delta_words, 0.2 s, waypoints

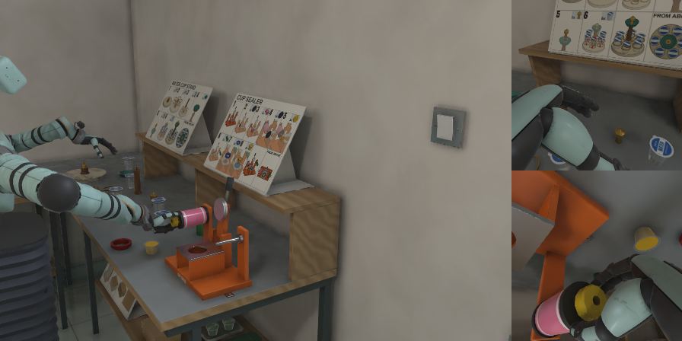R -255 580 1484, 85 -3 52, -28 82 50, 46, tips 13 10 104, 18 68 105, 4 69 105. L -594 479 1960, 68 71 -21, -30 0 -95, 76, tips 13 5 104, 18 -83 106, 3 -84 105. Base. Camera 731, 0 27 96, 100 0 0

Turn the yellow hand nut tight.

R left 1 down 2 near 2 tipnear 24 tipright 13 close 1t500500500m500500500 L left 1 tipaway 0 open 1m500500500 B500500500
